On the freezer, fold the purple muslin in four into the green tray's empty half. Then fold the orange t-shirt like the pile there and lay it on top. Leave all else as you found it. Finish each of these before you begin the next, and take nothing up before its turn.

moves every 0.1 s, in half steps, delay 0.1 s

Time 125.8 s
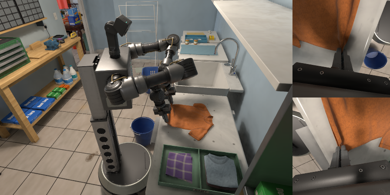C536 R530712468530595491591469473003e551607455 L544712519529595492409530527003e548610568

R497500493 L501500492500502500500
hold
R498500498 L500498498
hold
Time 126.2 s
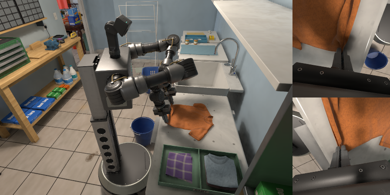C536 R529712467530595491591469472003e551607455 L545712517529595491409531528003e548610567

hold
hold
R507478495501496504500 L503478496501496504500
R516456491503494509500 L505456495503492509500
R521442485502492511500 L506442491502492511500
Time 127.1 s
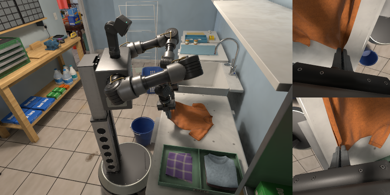C536 R534698463521598495595478479003e550594433 L546698515521598495405521521003e546599568

R515444486502492511500 L496444487502492511500e485452495
R513444484502492511500 L497444485502490513500e483454493
R513444484502490513500 L494446487502490513500
R513444484502490513500 L494446487502490513500
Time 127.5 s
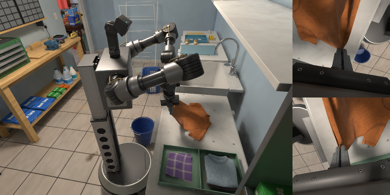C536 R537687460514599497598486484003e546585417 L545687512513599497402514515003e543589567

R513444484502490513500 L494446487502490511500
R511444482500488510500e464464449 L493444484502488511500
R509444481500486510500e463464457 L489444482500486512500
R509444481498486512500 L485442481500484512500
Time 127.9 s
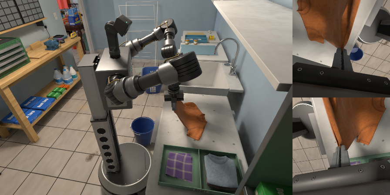C536 R539675457506600499600494492002e539578404 L544676509506600499401506508003e540582566

R509444481498484512500 L483442481500484512500
R510442479498484512500 L481444480500484512500
R510442477500484512500 L478444478498484512500
R508444477500486512500 L476444475498484512500
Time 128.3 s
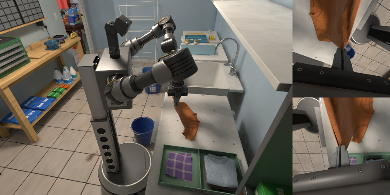C536 R541664453498600499600502503002e532572397 L541664505498600499400498497003e536576565

R506444477498484512500 L474444475500484512500e482470489
R504446478498484512500 L472446475500484512500e482470487
R504448478498484512500 L472446475500486512500
R500450478498486512500e474472499 L472448475500486512500
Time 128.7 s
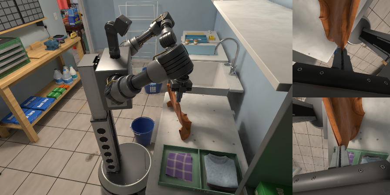C536 R542653448490599498599510514002e527568394 L535653500490600498401490486003e533571563

R498454477498486512500e468464507 L470452474500484512500
R496454479498484514500e465456514 L468454472498484514500
R494456479496484513500e472460521 L466456472495484515500
R490456478496484513500e477466524 L466458472495484515500
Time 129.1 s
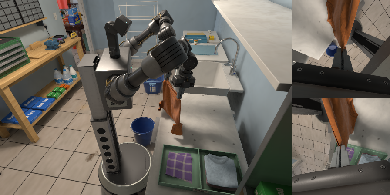C536 R542644444482598496595519523002e521561394 L529644495482598496405482476003e530567561

R490460478493484515500e474464530 L465460469493484515500
R488462476493484515500e471458540 L461462467493484515500
R486462475493484515500e472460542 L459462466493484515500
R484462477493484515500 L455464466495484515500
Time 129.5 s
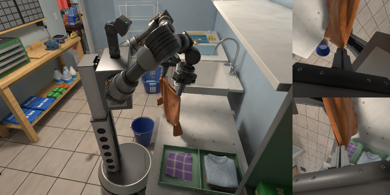C536 R540636439473596490590529533002e515554400 L522636489473596489410471467003e530567561

R484464477493484515500 L454464463493484515500
R482468475493484515500e475466548 L454466461493484517500
R482470476493484515500e468464553 L458470464493486515500
R486480485e477474541 L470480476496490510500
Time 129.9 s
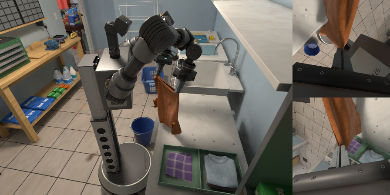C536 R537629434465592483582539541002e511547408 L513629481465592482418461459003e532569559

R493490495
hold
L502502500500500502500
hold
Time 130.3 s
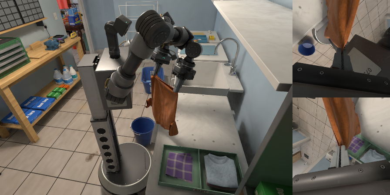C536 R535627433463591480580542543002e508544413 L510627479463591480420458457003e532570558

hold
hold
hold
R500500500 L498500500
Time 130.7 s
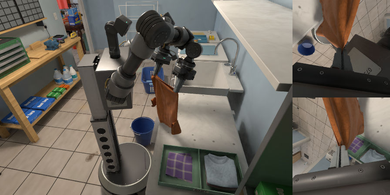C536 R535627433463591480580542543002e508544413 L510627480462590480420457457003e533571559

L498500500
hold
hold
hold
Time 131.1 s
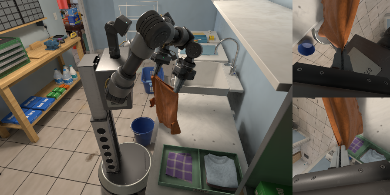C536 R535627433463591480580542543002e508544413 L510627479462591480420457457003e533571559

hold
hold
hold
hold
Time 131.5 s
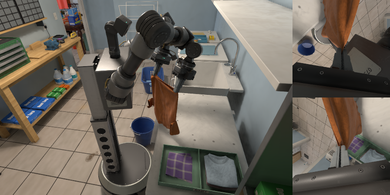C536 R535627433463591480580542543002e508544413 L510627480462591480420457457003e533571559

hold
hold
hold
hold
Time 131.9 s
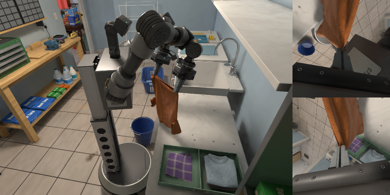C536 R535627433463591480580542543002e508544413 L510627480462590480420457457003e533571559

hold
hold
hold
hold
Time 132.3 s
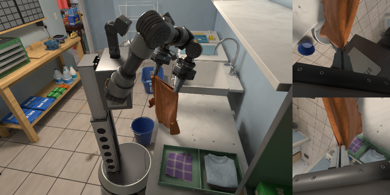C536 R535627433463591480580542543002e508544413 L510627480462590480420457457003e533571559

hold
hold
hold
hold
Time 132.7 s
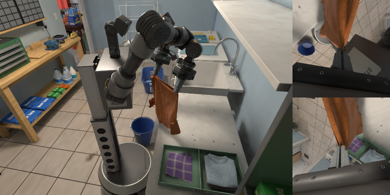C536 R535627433463591480580542543002e508544413 L510627480462591480420457457003e533571559

hold
hold
hold
hold
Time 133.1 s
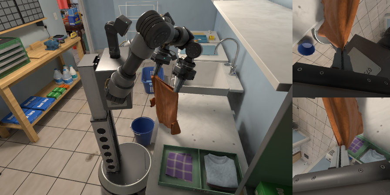C536 R535627433463591480580542543002e508544413 L510627480462591480420457457003e533571559

hold
hold
hold
hold
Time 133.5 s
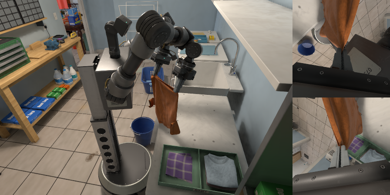C536 R535627433463591480580542543002e508544413 L510627480462590480420457457003e533571559

hold
hold
hold
hold
hold
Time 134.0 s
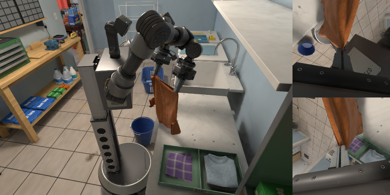C536 R535627433463591480580542543002e508544413 L510627480462590480420457457003e533571559

hold
R506518503500498500500 L506518503
R511538506 L511536506
R517548509 L517546509
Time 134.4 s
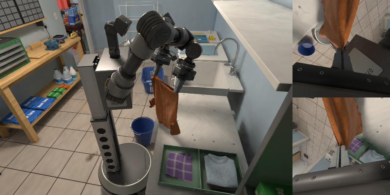C536 R536629433463591480580542543002e509544413 L511629480463591480420458457003e533571559

R521546510 L520544512500500498500
R520542512 L522540514
R520536514 L522536514
R524532516500498498500 L525534517500498498500
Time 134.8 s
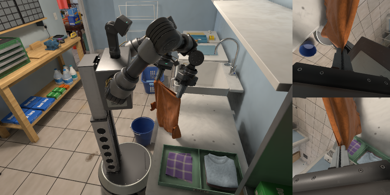C536 R540638435463591480580542543002e516550412 L515638482463591480420458457003e536576560

R529530517 L529532517
R535530518501500496500 L535528518503500496500
R537528521 L537526521
R539526521503500496500 L539526521503500496500e500500512
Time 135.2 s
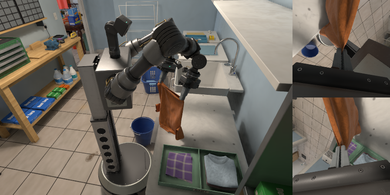C536 R545643438464591480580541544002e522554415 L520643485464591480420459456003e538580563

R539526521 L539526521
R539526523503500496500 L539524521501500496500
R539526523 L539526521
R537528521501500496500 L537528521503500496500
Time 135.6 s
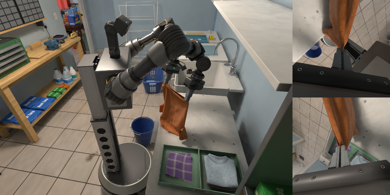C536 R554649443466592482581539544002e528558419 L529649489466592482419462456003e539581565

R535530518501500496500 L535528520
R533530518503500494500 L533528520503500496500
R533530518e527532509 L535530518503498494500
R533530518503498494500 L535532518503498494500
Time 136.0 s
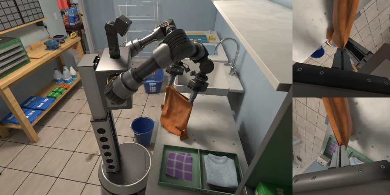C536 R561655447468593483582536544002e533563424 L536655493468593483418464456003e540583566

R533532518 L533532518503500494500
R533532518503500494500 L533532520
R531532520 L531532520503500496500
R531532520503500494500 L533532518503500494500
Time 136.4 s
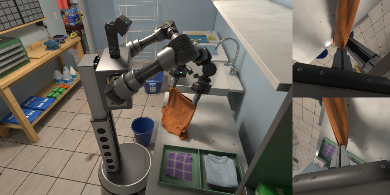C536 R567662451471594484583533545002e538569427 L543661497471594484417467455003e541585567

R533534518 L534532516
R534532516503500494500 L533532518501500494500
R533534518503500494500 L533534518503500496500
R531532518503500494500e523540510 L531532518503500494500
